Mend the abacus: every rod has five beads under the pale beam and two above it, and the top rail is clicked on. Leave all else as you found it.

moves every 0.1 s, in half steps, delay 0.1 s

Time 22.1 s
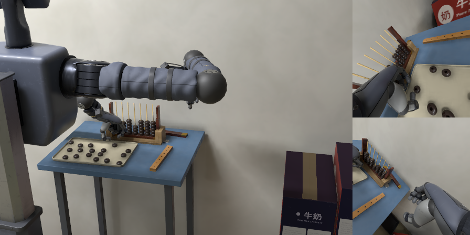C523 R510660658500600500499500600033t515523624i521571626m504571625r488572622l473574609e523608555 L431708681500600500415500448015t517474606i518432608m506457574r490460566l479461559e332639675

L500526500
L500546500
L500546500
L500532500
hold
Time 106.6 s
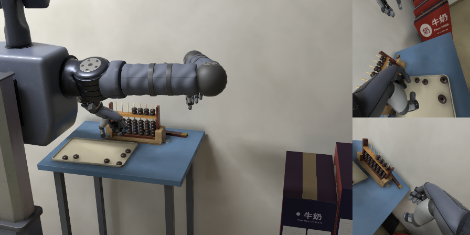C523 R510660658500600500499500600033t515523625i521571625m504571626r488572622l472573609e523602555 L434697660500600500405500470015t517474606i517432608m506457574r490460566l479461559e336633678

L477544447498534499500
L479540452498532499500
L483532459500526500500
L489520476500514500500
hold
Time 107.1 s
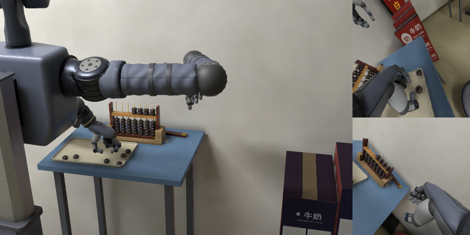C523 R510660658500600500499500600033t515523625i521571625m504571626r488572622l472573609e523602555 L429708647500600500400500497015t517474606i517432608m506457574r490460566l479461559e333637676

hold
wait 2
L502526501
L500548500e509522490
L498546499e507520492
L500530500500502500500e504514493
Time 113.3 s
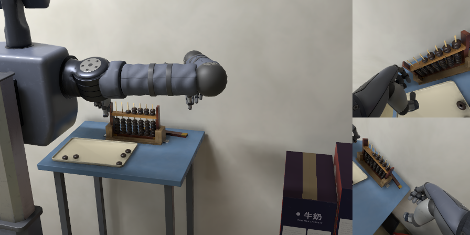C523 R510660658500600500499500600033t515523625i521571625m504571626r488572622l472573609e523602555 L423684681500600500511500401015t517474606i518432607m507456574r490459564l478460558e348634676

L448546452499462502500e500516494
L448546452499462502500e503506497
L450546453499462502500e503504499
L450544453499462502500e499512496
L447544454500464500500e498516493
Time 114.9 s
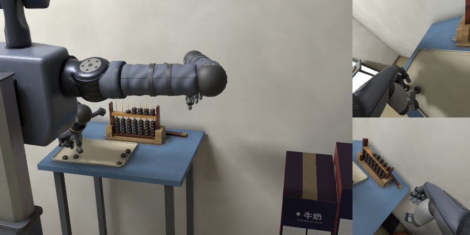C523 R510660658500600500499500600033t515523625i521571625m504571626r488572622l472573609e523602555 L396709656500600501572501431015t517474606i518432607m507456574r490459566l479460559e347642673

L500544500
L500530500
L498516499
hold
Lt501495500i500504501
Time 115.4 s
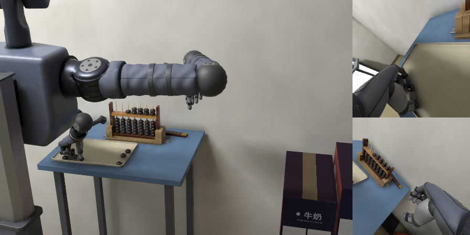C523 R510660658500600500499500600033t515523625i521571625m504571626r488572622l472573609e523602555 L396717656500600500572500431015t517474606i518432607m507456574r490459566l479460559e347646671

L499504502500500500500
hold
Li500504501
Lt500501500i500501500
Lt500498499i501504499m500500498r500500498l500500499
Lt500495497i501506497m500500497r500500497l500500497
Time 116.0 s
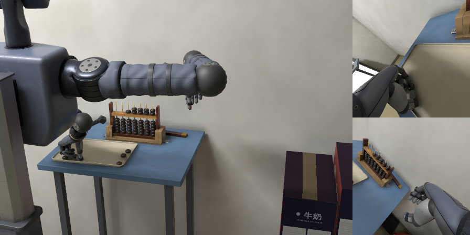C523 R510660658500600500499500600033t515523625i521571625m504571626r488572622l472573609e523602555 L396717656500600500572500431010t518471606i518435607m507456574r490459566l479460559e347646671

L501504498t500494498i501506498m500500497l501500497
L502486501t501493498i501507498m500500497r500500497
L505454504m500500497r500500497l501499498e502474513
L518434516500506500500t501493498i501507498m500500497l500500498e509458519
L536436532500518500500m500500497r500500497l500500498e517452520
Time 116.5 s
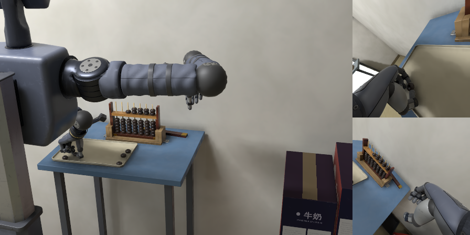C523 R510660658500600500499500600033t515523625i521571625m504571626r488572622l472573609e523602555 L396713656500600500572500431009t518470606i518437607m507456569r490459562l479460556e347644672

L548444542500530500500m500500497l500500498e519450519
L551450545500536500500e519444519
L549454544500536500500m500500497r500499497l500499498e516442517
L549456544500538500500
L549454544501538498500
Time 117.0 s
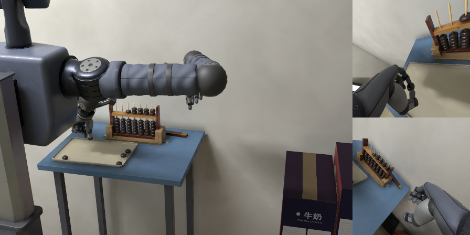C523 R510660658500600500499500600033t515523625i521571625m504571626r488572622l472573609e523602555 L408698667500600500552500414009t518470606i518436607m507456565r490459558l478460553e352629677

L549454544501538498500m500499498r500499499l500499499
L548456546500538500500
L548456546500538500500
L549454544501538498500r500499499e500454506
L549454544501538498500e498454506
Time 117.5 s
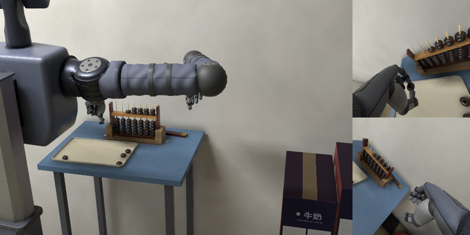C523 R510660658500600500499500600033t515523625i521571625m504571626r488572622l472573609e523602555 L422686679499600500518500402009t518470606i518436607m507455562r490458556l478458551e353617680

L549456544501538498500e499460504
L550458547500536500500
L550462549500536500500
L551470553501538498500
L548478555501536498500
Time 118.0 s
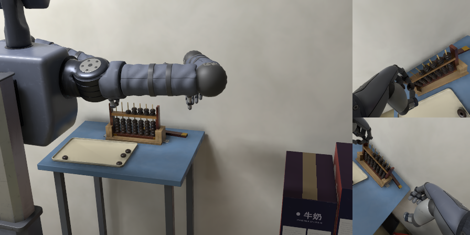C523 R510660658500600500499500600033t515523625i521571625m504571626r488572622l472573609e523602555 L435674692499600500483500401009t518470606i518436607m507455562r490457556l478458551e353607680

L541488550501532498500
L529496536501524498500e509496499
L514500517e504494499
Le500498500
Re498496499
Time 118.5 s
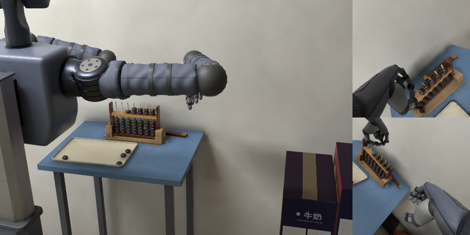C523 R510660658500600500499500600033t515523625i521571625m504571626r488572622l472573609e523602555 L445671703500600500460500408009t518469606i518436607m507455562r490457556l478458551e355605680

hold
hold
hold
hold
L498514499
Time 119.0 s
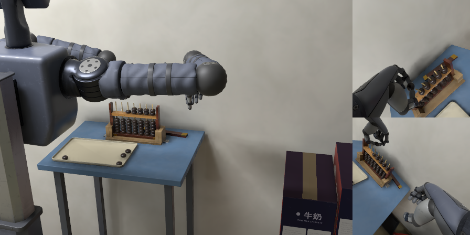C523 R510660658500600500499500600033t515523625i521571625m504571626r488572622l472573609e523602555 L445671703500600500460500408009t518469606i518436607m507455562r490457556l478458551e355605680

L497528501
L497532503
L499528502500500500500t500495498i501506498
L500526500t500498499i500502499
L500524500t500501500i500499500
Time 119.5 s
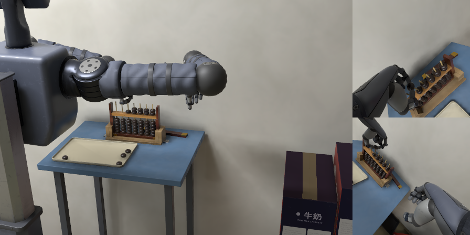C523 R510660658500600500499500600033t515523625i521571625m504571626r488572622l472573609e523602555 L444678703500600500460500408009t518470606i518436607m507455562r490457556l478458551e355610680

L498514499t500502500i500498500
L498502499t500504501i500497499
L498468499i500498500
L495440494500502500500t500502500
L475450471500514500500m500501505r500502503l500500502
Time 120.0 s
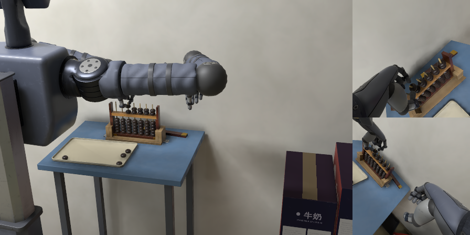C523 R510660658500600500499500600033t515523625i521571625m504571626r488572622l472573609e523602555 L444678703500600500460500408014t518473607i518433607m507455562r490457556l478458551e355610680

L453482448500528500500i500499500m500501506r500502506l500501504e437476514
L441510440500536500500r500501505l501503505
L436528443500538500500m500500506r500501503l501502505
L435540446497538501500m500500506r500500502l500500503
L438544451497538501500r500500502l500500503
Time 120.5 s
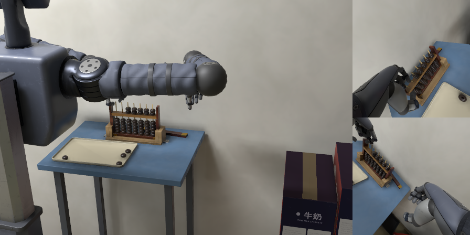C523 R510660658500600500499500600033t515523625i521571625m504571626r488572622l472573609e523602555 L433674691500600501439501421015t518474606i518432607m507456569r490459561l478461556e339606683

L439544452500538500500r500500502e430514497
L438546451500538500500r500500502l501501502e435508494
L438544451498538499500m500500501r500500502
L437544453498538499500t499500500r500500502
L437546453500538500500
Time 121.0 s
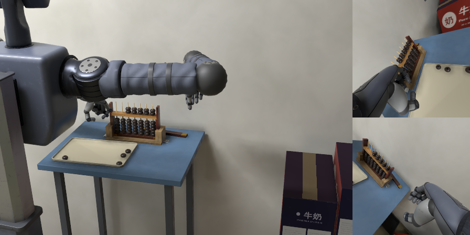C523 R510660658500600500499500600033t515523625i521571625m504571626r488572622l472573609e523602555 L416686677500600500415500447015t518474606i517432607m507456574r490460564l479461559e321610682

L437546453499536502500
L437546453499536502500
L439546454500538500500e460498488
L438546451498538499500
L439542454498536499500
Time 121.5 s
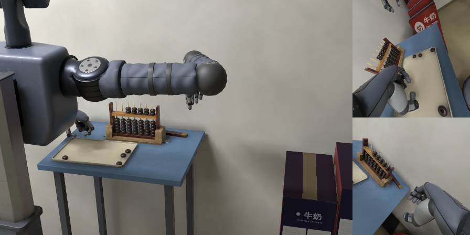C523 R510660658500600500499500600033t515523625i521571625m504571626r488572622l472573609e523602555 L399699664500600501402500480015t517474606i517432607m507456574r490460566l479461560e306613678

L445538460500532500500
L456532466500526500500
L477518480499516502500
L494506494
hold
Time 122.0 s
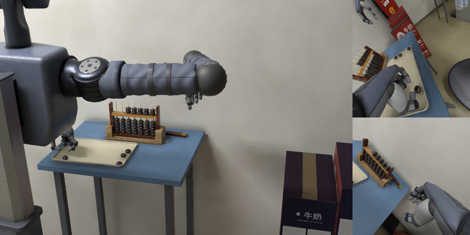C523 R509660658500600500499500600033t515523625i521571625m504571626r488572622l472573609e523602555 L386708655500600500400500506015t517474606i517432607m507456574r490460566l479461560e301612676

hold
L500524500
L501546498
L501544498
L503528499
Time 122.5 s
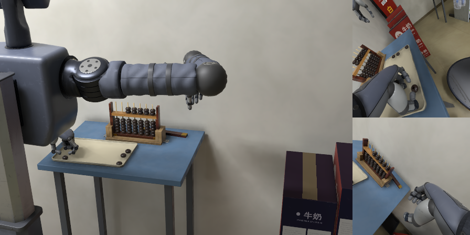C523 R510660658500600500499500600033t515523625i521571625m504571626r488572622l472573609e523602555 L386713654499600500400499507015t517474606i517432607m507456574r490460566l479461560e302616676

L504512499
L504504499
L502504501
L500504500
L498504499i499499501
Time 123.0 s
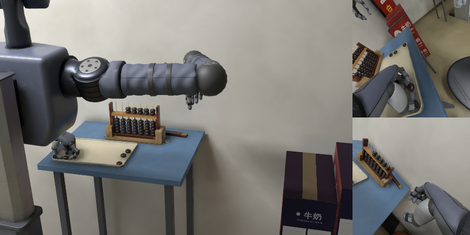C523 R510660658500600500499500600033t515523625i521571625m504571626r488572622l472573609e523602555 L387717654500600500400500507015t517474606i518432607m507456574r490460566l479461560e303620675

Lt501496500i500503501
Lt501495500i500504501
hold
Lt500498500i500502501
L497504501500500500500t500500499i500502499m500500499
Lt500497498i501505498m500500497r500500497l500500498
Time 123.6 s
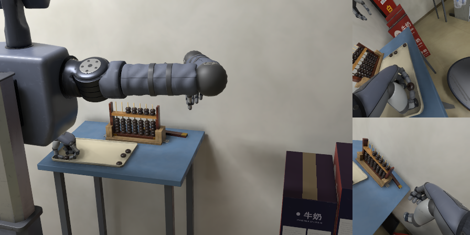C523 R510660658500600500499500600033t515523625i521571625m504571626r488572622l472573609e523602555 L387717654500600500400500507010t517470606i517434607m507456574r490460566l479461560e303620675

L497500501t500494497i501507497l501500497
L501470503i501506498m500500497
L510438509500498500500t501493498i501507498m500500497r500500497l501499497
L528432525500486500500m500500497
L544442541500474500500m500500497r500500497l500500498e522468511
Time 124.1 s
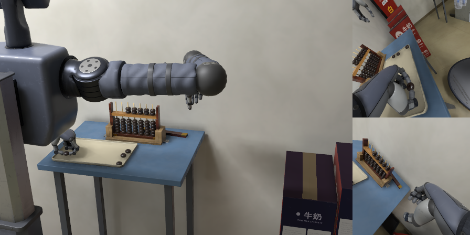C523 R510660658500600500499500600033t515523625i521571625m504571626r488572622l472573609e523602555 L388711655500600500400500506009t517470605i518436607m507456570r490460562l479461557e302615676

L552450548500468500500m500500497r500500497l500500498e522482511
L554454550500464500500
L552456548500462500500m500500497r500499497l500499498
L552454548500462500500
L552454548500462500500m500500497r499499498l500499498
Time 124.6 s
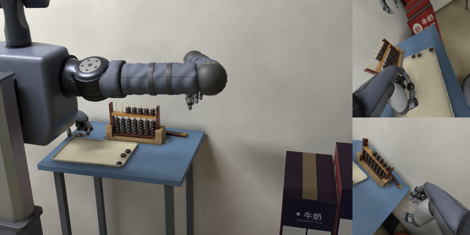C523 R510660658500600500499500600033t515523625i521571625m504571626r488572622l472573609e523602555 L401697668500600500403500476009t518470606i518436607m507456566r491460558l479460553e308611678

L552456548500462500500
L552456548500462500500e546488512
L552454548500462500500m500499499r500498499l500499499e551484512
L552454548502462501500e553482510
L552456548502462501500e560480508
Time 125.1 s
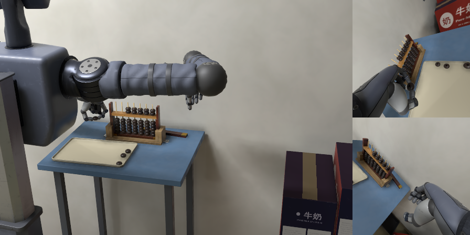C523 R510660658500600500499500600033t515523625i521571625m504571626r488572622l472573609e523602555 L415684681500600499417499444009t518470606i518436607m507456563r490458556l478459551e320608682

L552456549502462501500
L554458550500462500500
L552466554500462500500
L552474556502464501500
L548484555502466501500e567494493
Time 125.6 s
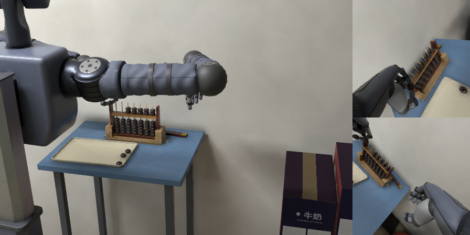C523 R510660658500600500499500600033t515523625i521571625m504571626r488572622l472573609e523602555 L430673694500600499443499418009t518470606i518436607m507455563r490457556l478458551e337605683

L538492545501472498500
L521496527501484498500
hold
L499500502
L498500499502500501500
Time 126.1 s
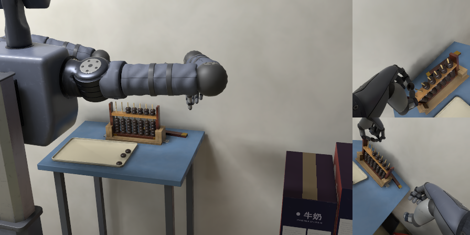C523 R510660658500600500499500600033t515523625i521571625m504571626r488572622l472573609e523602555 L438671704500600499460499408009t518470606i518436607m507455563r490457556l478458551e348605681

hold
hold
L499514502
L497528503
L497532503
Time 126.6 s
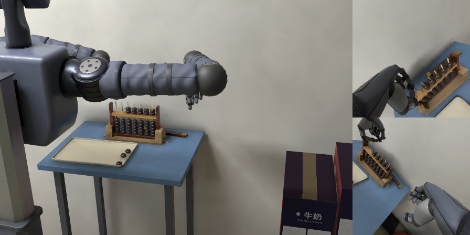C523 R510660658500600500499500600033t515523625i521571625m504571626r488572622l472573609e523602555 L438672704500600500460500408009t518470606i518436607m507455563r490457556l478458551e349605681

L499528502t501495498i501506498
L500526500t500498499i500502499
L498524499t500501500i500499500
L498516499t500502500i500498500
L500502500t500504501i500497500
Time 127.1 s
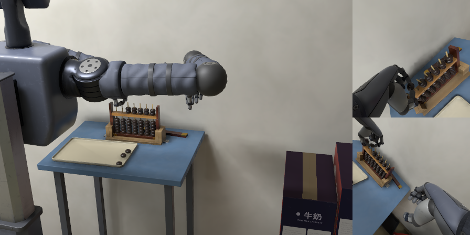C523 R510660658500600500499500600033t515523625i521571625m504571626r488572622l472573609e523602555 L438680704500600500460500408010t518470606i518435607m507455563r490457556l478458551e349610681

L500470500e497478501
L500442494500498500500t499502500e495462503
L500452458500490500500m500501504r500501502l500501501e506470500
L503484421500480500500m500502507r500502506l501502505e525488495
L507516408500474500500m500501508r500501505l500501504
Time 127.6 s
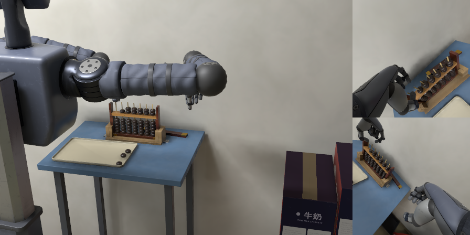C523 R510660658500600500499500600033t515523625i521571625m504571626r488572622l472573609e523602555 L438672701500600500463500407015t517474606i518432607m507455563r490457556l478458551e349605681

L509544411500470500500m500500506r500501503l500501503
L508566419499470502500m500500505r500502504l500500502
L508576425499470502500
L509578430500470500500e552584468
L511578430500470500500r500500502l500500502e540612458
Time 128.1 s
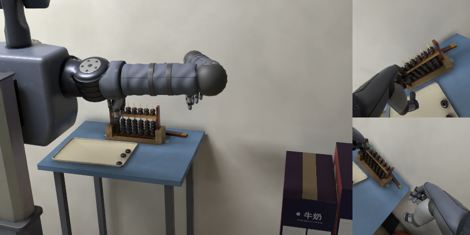C523 R510660658500600500499500600033t515523625i521571625m504571626r488572622l472573609e523602555 L440685678500600500489500401015t517474606i518432607m507457573r490460563l478460556e363615677

L509578430500470500500e532626445
L509576431500472500500e527622433
L508564442500476500500r500499501l501500501e518602434
L505548458500482500500l501501502e513576443
L503526478l501500501e506542468
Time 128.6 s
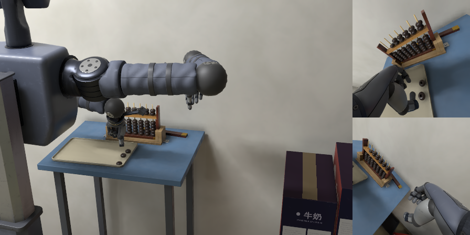C523 R510660658500600500499500600033t515523625i521571625m504571626r488572622l472573609e523602555 L443705660500600500516500401015t517474606i518432607m507457574r490460565l478460558e371645662

Ll500500501
L500500500500500500500
hold
L500504500
L499522502e495518488
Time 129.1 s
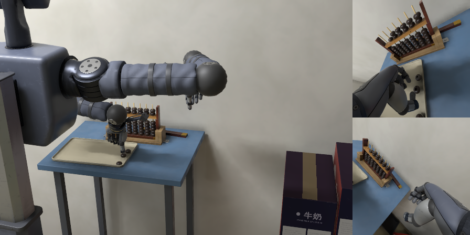C523 R510660658500600500499500600033t515523625i521571625m504571626r488572622l472573609e523602555 L443708657500600500520500402015t517474606i518432607m507457574r490460566l479460559e372650658

L499542502e491534476
L497542501e493532477
L499528502e495522484
L498514506e493516489
L498506508e492512493
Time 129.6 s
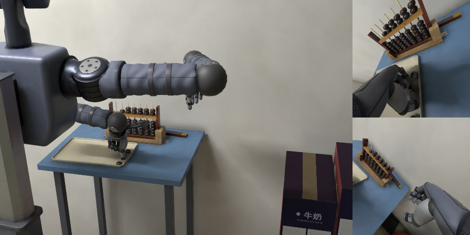C523 R510660658500600500499500600033t515523625i521571625m504571626r488572622l472573609e523602555 L443716658500600500519500402015t517474606i518432607m507457574r490460566l479460560e371656653

L498504508
L499506504
Li499499501
hold
Lt501496500i500503501
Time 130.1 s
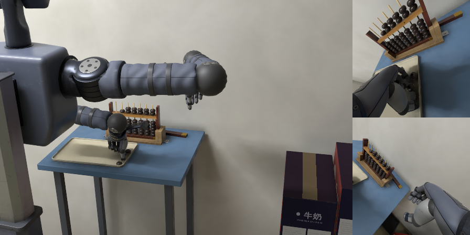C523 R510660658500600500499500600033t515523625i521571625m504571626r488572622l472573609e523602555 L443717659500600500519500402014t517474606i517433607m507457574r490460566l479460560e370658652

Li500504501
Lt501496500
Lt500499501i500499501
Lt500499499i500502499r500500499l500500499
Lt500496498i501505498m500500497r500500497l500500498
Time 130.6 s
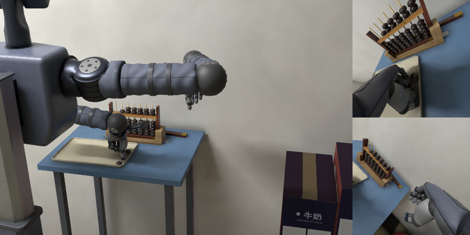C523 R510660658500600500499500600033t515523625i521571625m504571626r488572622l472573609e523602555 L443717659500600500519500402010t517471606i518435607m507457574r490460566l479460560e370658653

L498500499t500494497i501507497l501500497
L497474501i501506498m500500497r500500497
L500444508t501493498i501507498m500500497r500500497l501499498
L497426529500508500500m500500497l500500498
L493420550500518500500m500500497r500500497l500500498e476456551
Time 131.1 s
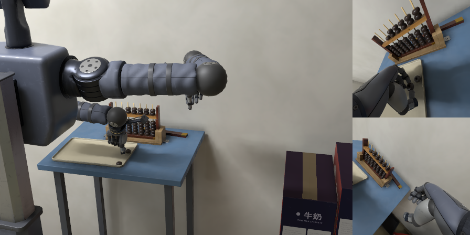C523 R510660658500600500499500600033t515523625i521571625m504571626r488572622l472573609e523602555 L443709660500600500519500402009t517470606i518436607m507457570r490460562l479460556e369656654

L491422564500526500500m500500497r500500497l500500498e465448558
L489424568500530500500e460450555
L489424568500530500500m500500497r500499497l500499498e457450550
L491424569500530500500e459446546
L491426569500530500500e458446541
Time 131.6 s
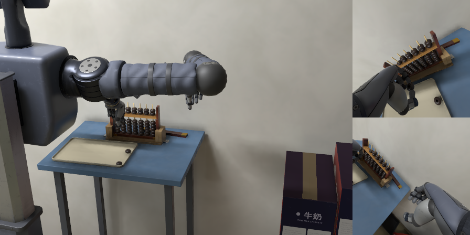C523 R510660658500600500499500600033t515523625i521571625m504571626r488572622l472573609e523602555 L440688678500600500494500400008t517470606i518436607m507457565r491459558l479459553e360644668

L491428570500532500500m500499498r499499499l500499498
L491438577500532500500
L494450582500528500500
L496470574501524498500m500499499r500499499
L497488558501518498500
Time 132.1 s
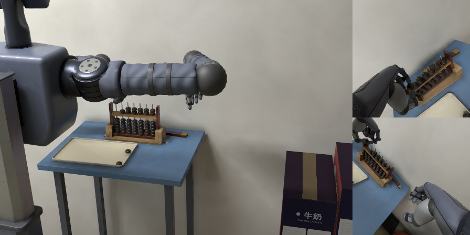C523 R510660658500600500499500600033t515523625i521571625m504571626r488572622l472573609e523602555 L438672698500600500466500406009t517470606i518436607m507456563r490458557l478458551e350631677

L499498531500510500500
L499500510
hold
hold
hold
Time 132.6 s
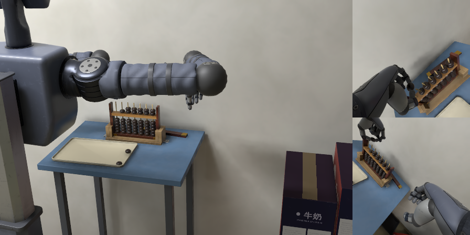C523 R510660658500600500499500600033t515523625i521571625m504571626r488572622l472573609e523602555 L438671704500600500460500408009t517470606i518436607m507455562r490458556l478458551e347629678

hold
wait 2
L498516499
L498530499e496506499
L499532502e497510497
L499526502t501495498i501505498e499512496
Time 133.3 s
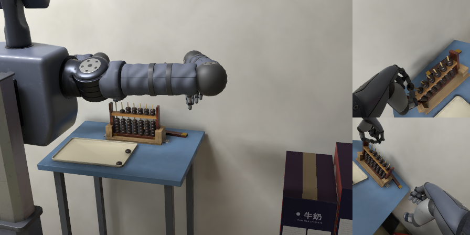C523 R510660658500600500499500600033t515523625i521571625m504571626r488572622l472573609e523602555 L438675704500600500460500408009t517470606i518436607m507455562r490458556l478458551e347630678

L500526500t500498499i500502499e499512496
L500524500t500501500i500499500
L500514500t500503500i500498500
L500500500t500504501i500497500
L500472500i500498500
